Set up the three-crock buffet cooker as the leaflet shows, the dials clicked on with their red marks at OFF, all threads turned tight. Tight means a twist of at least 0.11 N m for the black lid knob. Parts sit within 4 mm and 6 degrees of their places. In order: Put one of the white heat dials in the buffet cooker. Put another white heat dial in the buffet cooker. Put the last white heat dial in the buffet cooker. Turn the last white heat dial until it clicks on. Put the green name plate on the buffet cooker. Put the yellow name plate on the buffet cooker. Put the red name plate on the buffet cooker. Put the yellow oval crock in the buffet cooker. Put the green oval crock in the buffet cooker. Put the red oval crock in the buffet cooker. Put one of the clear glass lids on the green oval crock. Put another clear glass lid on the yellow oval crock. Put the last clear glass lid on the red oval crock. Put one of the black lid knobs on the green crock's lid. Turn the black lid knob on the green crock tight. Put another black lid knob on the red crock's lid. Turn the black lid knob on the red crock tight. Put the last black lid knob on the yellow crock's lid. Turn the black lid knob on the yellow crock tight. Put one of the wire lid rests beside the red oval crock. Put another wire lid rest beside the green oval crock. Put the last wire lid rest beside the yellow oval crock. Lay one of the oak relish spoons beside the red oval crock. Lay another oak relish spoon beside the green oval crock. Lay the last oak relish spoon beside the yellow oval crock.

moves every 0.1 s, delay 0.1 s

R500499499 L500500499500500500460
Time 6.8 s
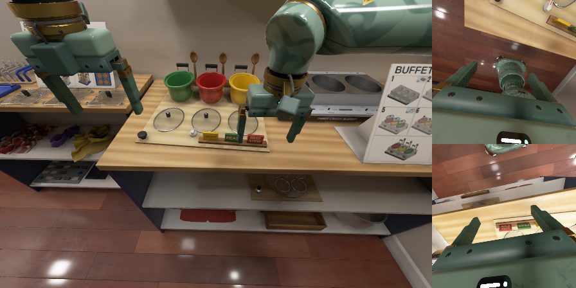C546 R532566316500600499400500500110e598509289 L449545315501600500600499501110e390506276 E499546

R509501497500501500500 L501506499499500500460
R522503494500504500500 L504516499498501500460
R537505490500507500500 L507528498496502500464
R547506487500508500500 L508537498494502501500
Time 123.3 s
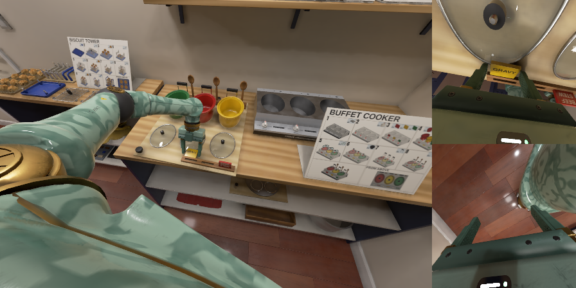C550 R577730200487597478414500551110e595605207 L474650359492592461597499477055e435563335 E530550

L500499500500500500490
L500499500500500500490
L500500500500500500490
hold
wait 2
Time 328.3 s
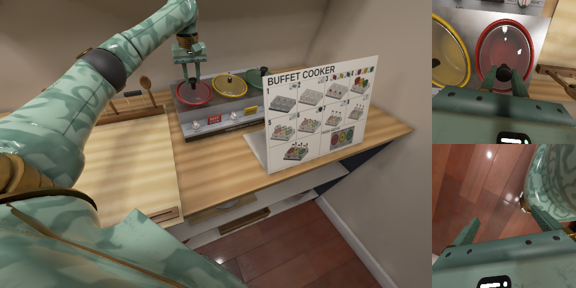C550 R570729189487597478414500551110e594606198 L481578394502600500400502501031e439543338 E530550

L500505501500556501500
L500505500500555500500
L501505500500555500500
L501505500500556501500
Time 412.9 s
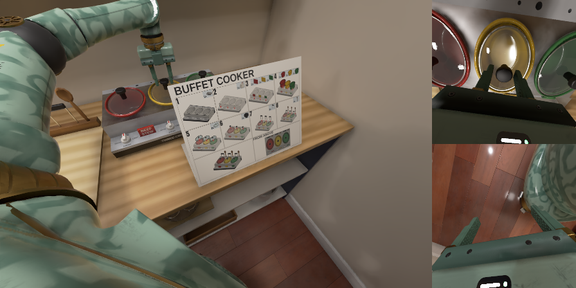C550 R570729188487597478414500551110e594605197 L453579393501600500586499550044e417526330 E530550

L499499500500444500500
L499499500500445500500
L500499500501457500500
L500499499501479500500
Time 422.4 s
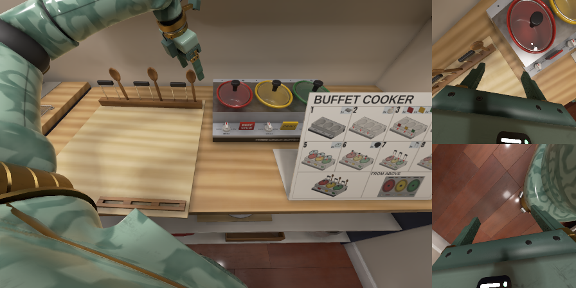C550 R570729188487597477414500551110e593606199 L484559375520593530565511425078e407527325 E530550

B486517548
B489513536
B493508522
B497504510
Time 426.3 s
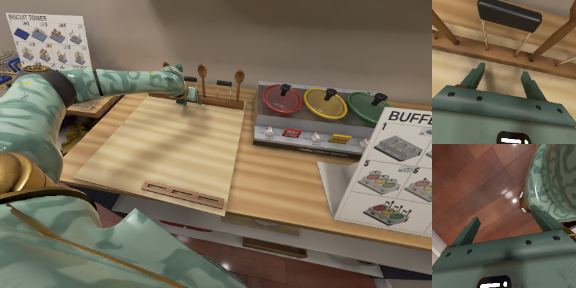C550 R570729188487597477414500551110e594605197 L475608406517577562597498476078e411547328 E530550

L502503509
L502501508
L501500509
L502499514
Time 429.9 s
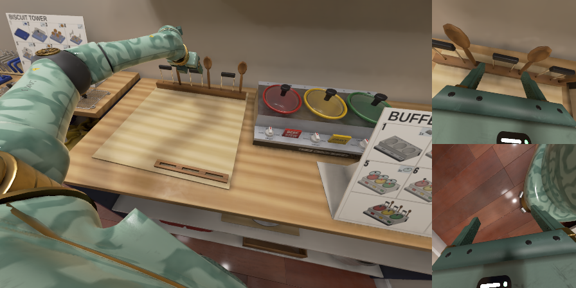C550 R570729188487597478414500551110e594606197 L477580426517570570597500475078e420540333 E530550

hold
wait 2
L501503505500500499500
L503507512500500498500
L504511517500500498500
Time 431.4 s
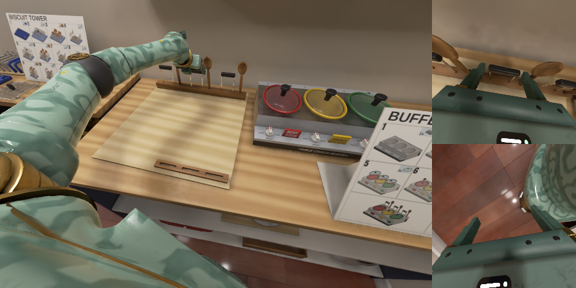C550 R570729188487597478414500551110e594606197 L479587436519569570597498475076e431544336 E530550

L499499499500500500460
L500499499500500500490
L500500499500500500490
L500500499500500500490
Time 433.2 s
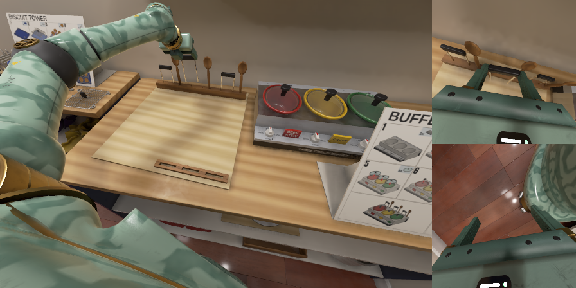C550 R570729188487597478414500551110e594606197 L473563422516569571599492486065e415534330 E530550

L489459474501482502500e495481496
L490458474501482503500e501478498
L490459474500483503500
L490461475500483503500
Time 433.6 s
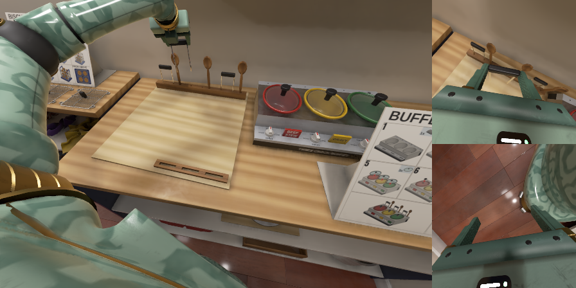C550 R570729188487597478414500551110e594605197 L468546411496568573599495510065e414526329 E530550

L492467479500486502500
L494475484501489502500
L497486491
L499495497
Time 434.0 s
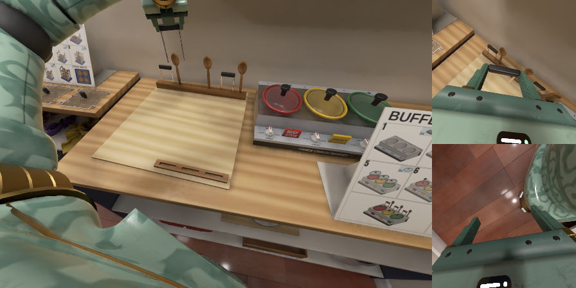C550 R570729188487597478414500551110e594605197 L465536404483567572597497526065e416521329 E530550

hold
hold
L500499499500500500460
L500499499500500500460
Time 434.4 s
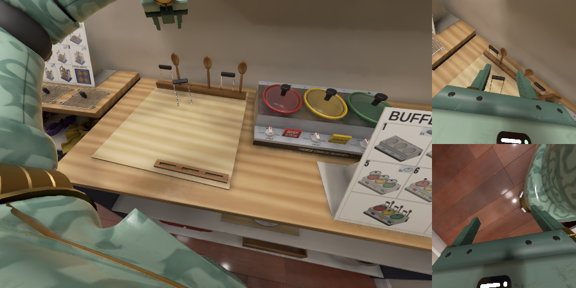C550 R570729188487597478414500551110e594605197 L465535404482567572597498526055e416521329 E530550

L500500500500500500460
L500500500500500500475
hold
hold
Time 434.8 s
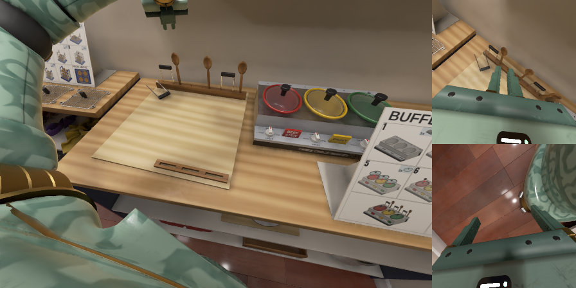C550 R570729188487597478414500551110e594605197 L465536404482567572597498526015e416521329 E530550

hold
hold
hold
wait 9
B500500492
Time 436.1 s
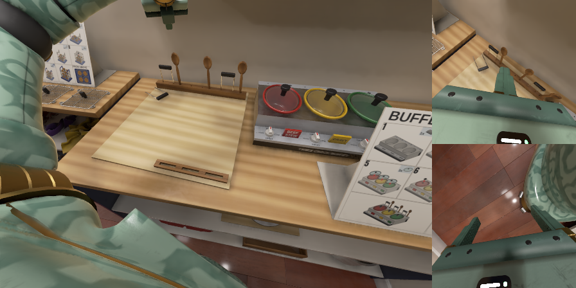C550 R570729188487597478414500551110e594605197 L465536404482567572597498526000e416521329 E530550

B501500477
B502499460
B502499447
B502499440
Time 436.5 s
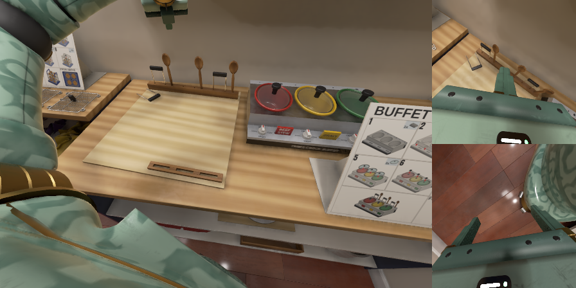C550 R570729188487597477414500551110e594605195 L465536404483567572597497526000e419521330 E530550

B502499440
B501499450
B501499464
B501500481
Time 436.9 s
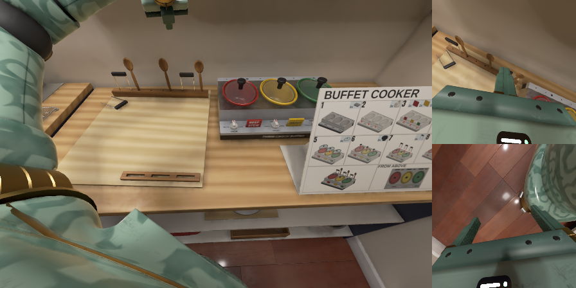C550 R570729188487597478414500551110e594605196 L465536404482567572597498526000e417521329 E530550

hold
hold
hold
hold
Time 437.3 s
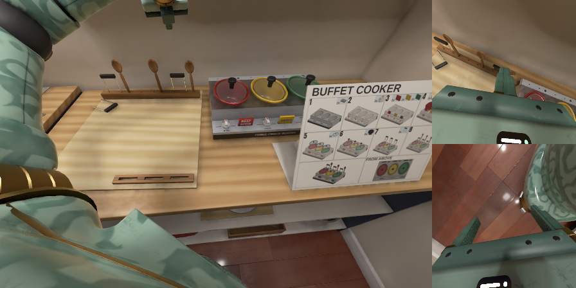C550 R570729188487597478414500551110e594605197 L465536404482567572597498526000e416521329 E530550

hold
hold
L495504499498503502540
L490508499496507505540
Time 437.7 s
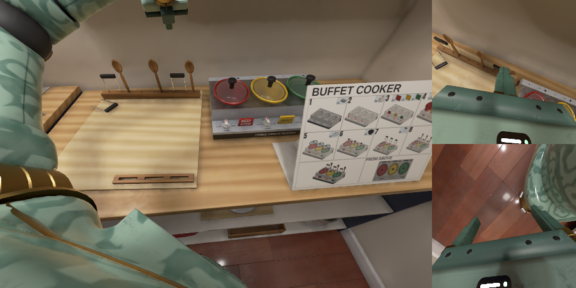C550 R570729188487597478414500551110e594605197 L465536404483567572597498525000e415521328 E530550

L485512499494510507540
L481515498493512509540
L479517498492514509540
L478518498492514510512
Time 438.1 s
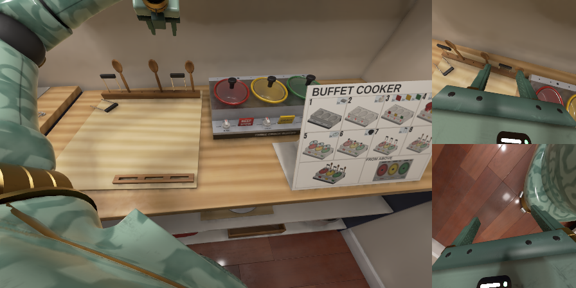C550 R570729188487597478414500551110e594605197 L458541403486572568599511509080e409525326 E530550

L478518498492514510500
L478518498492514510500
L478518498491514510500
L478518498491514510500
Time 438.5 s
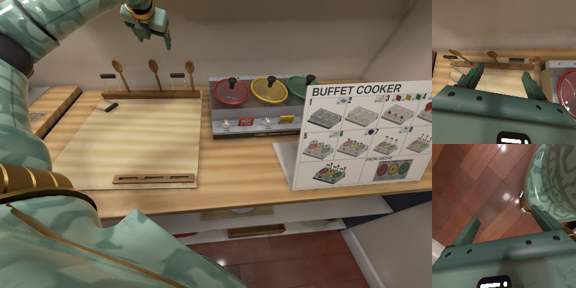C550 R570729188487597478414500551110e594605197 L448550403489578562596526486082e403529322 E530550

L478517498492514510500
L478517498492514510500
L478517498492514510500
L478517498492513510500
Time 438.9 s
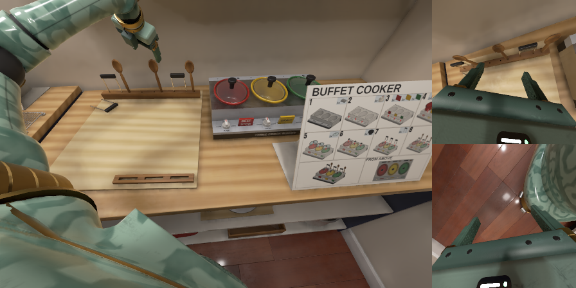C550 R570729188487597478414500551110e594605197 L439557402489583555585536462082e399532320 E530550

L477518498492514510500
L478517498492514510500
L477518497491514510500
L477517498491514510500
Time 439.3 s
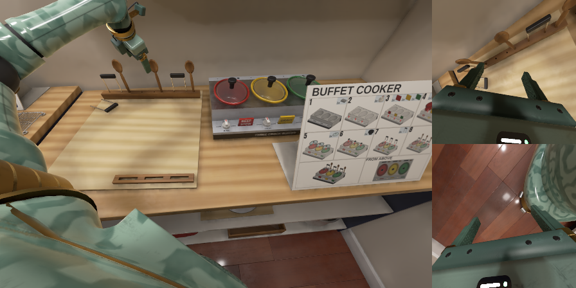C550 R570729188487597478414500551110e594605197 L430565402487587547569542441082e396534318 E530550

L477517498492514510500
L478517498492514510500
L477517498492514511500
L477517497492514511500
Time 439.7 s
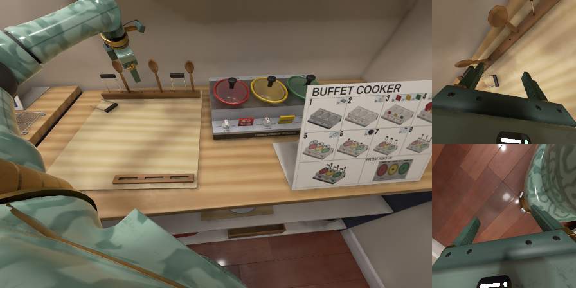C550 R570729188487597478414500551110e594605197 L420573401483590540547543423082e395535317 E530550

L476516497492514510500
L477516498492514510500
L477516499492514510500
L477517499492514510500
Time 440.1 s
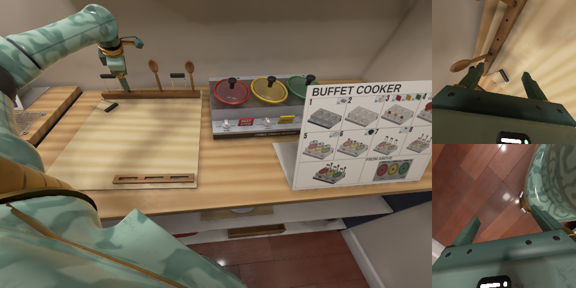C550 R570729188487597478414500551110e594605197 L410580401476591533523538411082e394537316 E530550

L477516498492514510500
L477516498492514510500
L476516498492514510500
L477516498492514510500
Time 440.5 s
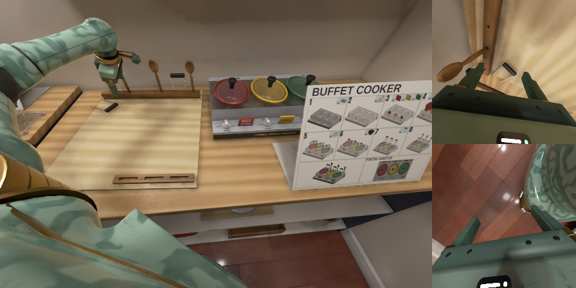C550 R570729188487597478414500551110e594605197 L399588400469591528498529404082e394539316 E530550

L477515499492514510500
L477515499492514511500
L477516499493514511500
L477515498493514510500
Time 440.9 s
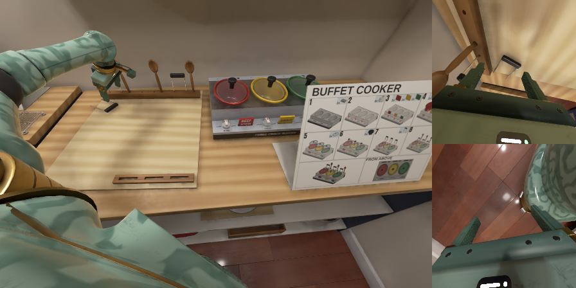C550 R570729188487597478414500551110e594605197 L389595400461589525474515405082e394540316 E530550

L479513498493512508500
L484510499494510507500
L489507500496507505500
L494504500498504503500
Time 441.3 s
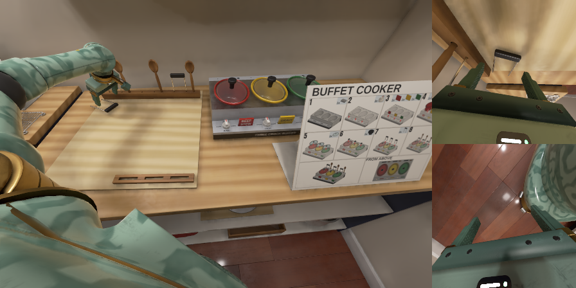C550 R570729188487597478414500551110e594605197 L381601400454586524457502410082e394542316 E530550

L497502499
hold
hold
hold
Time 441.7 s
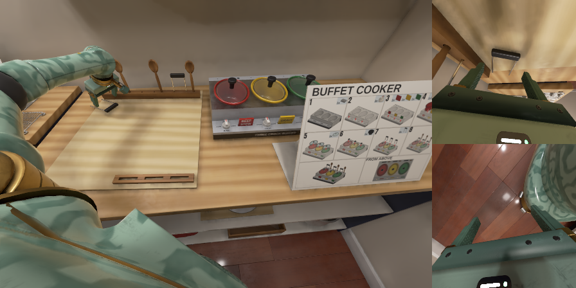C550 R570729188487597478414500551110e594605197 L380601400454585524455500411082e394542316 E530550

hold
hold
L500500500
L501500500
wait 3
L500507500501499501500
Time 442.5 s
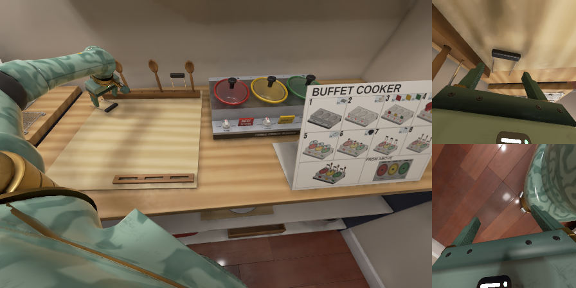C550 R570729188487597478414500551110e594605197 L380602400454585524455500411082e394542316 E530550

L500514500501497501500e505500505
L500519500501498500500
L500519500501499500500
L500515499
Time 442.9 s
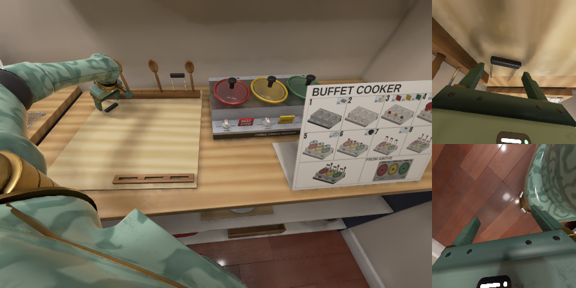C550 R570729188487597478414500551110e594605197 L380609400452585523458501409082e396543318 E530550

L501509500
hold
hold
hold
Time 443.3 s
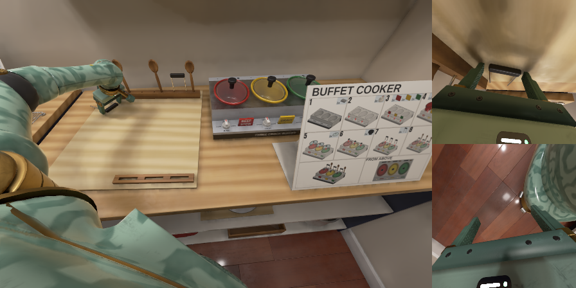C550 R570729188487597478414500551110e594605197 L381612400452585523458501409082e397544319 E530550

L500502500
L500503500
L500504499
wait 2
L499502499500500499494
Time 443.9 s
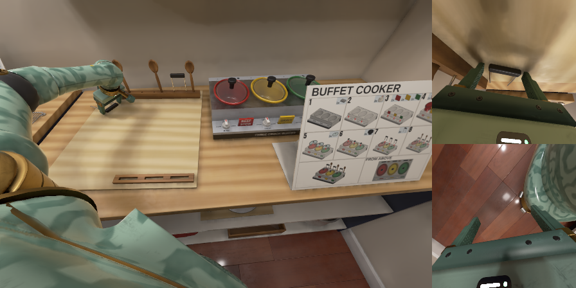C550 R570729188487597478414500551110e594606198 L381612400452584524458501409082e397544319 E530550

L500501499
L500501500
L500501500500500500494
hold
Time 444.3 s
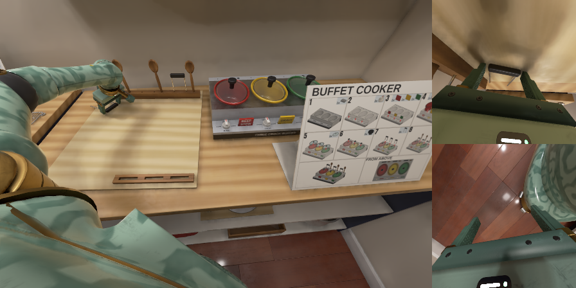C550 R570729188487597478414500551110e594605197 L381612400452584524458501409070e397544318 E530550

L500501500500500500494
hold
L500501500500500499494
hold
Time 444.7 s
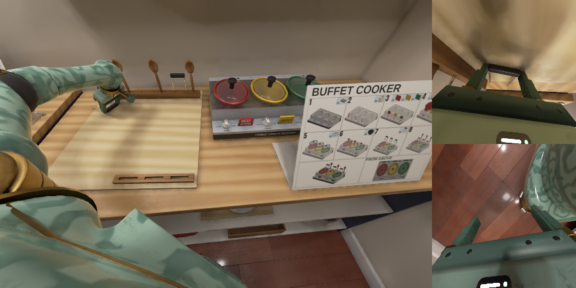C550 R570729188487597478414500551110e594605197 L381612400452584524458502409065e397544318 E530550

hold
L500495500
L500489499
L501483495
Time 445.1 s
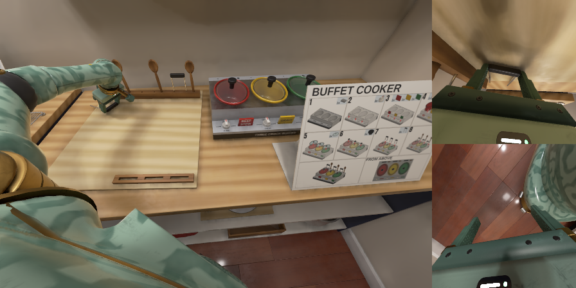C550 R570729188487597478414500551110e594605197 L381610400453585524457502410065e396543318 E530550

L503480491
L503487493
hold
hold
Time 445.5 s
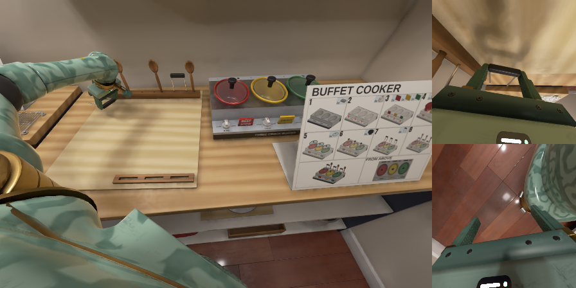C550 R570729188487597478414500551110e594605197 L382604397453585524457502410065e393542315 E530550

hold
L508496500502497498500
L517493501504494495500
L526489502505491492500
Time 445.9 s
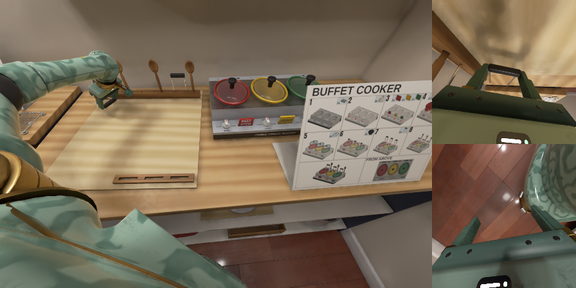C550 R570729188487597478414500551110e594605197 L385603398455586524462506408065e393541315 E530550

L531487503507489490500
L535486503508488490500
L536485503508488489500
L537485503507488488500
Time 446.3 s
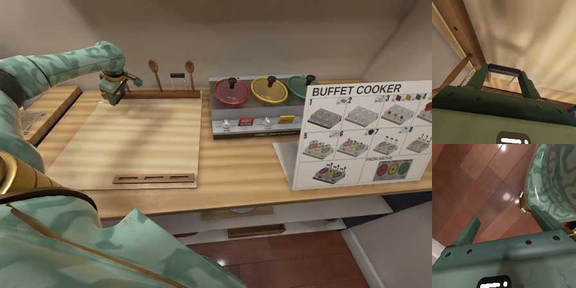C550 R570729188487597478414500551110e594605197 L400597399464589527480521404065e395540317 E530550

L537485504508488488500
L536485504508488489500
L536485504508488489500
L537485504508488489500e506493505
